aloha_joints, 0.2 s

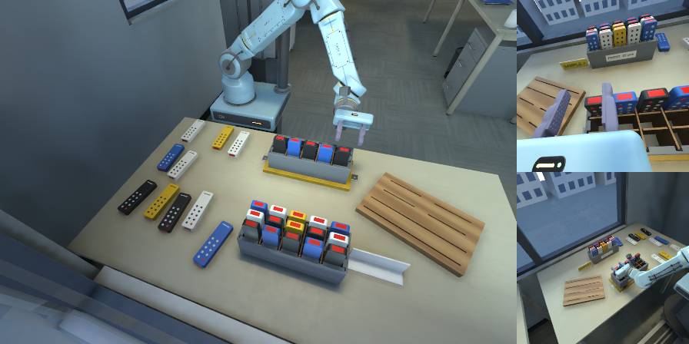R joints -84 44 -23 101 -108 61 -55, 440 492 176, 97 1 -23, 2 -100 4, 50. Torso joints 466. Base. Camera 999 465 624, -61 -26 -75, -33 94 -5
[-1.471, 0.768, -0.406, 1.759, -1.885, 1.071, -0.964, 0.69, 0.466, 0.000, 0.000, 0.000]

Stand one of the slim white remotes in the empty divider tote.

[-1.422, 0.614, -0.375, 1.875, -1.926, 0.926, -0.929, 0.69, 0.466, 0.000, 0.000, 0.000]
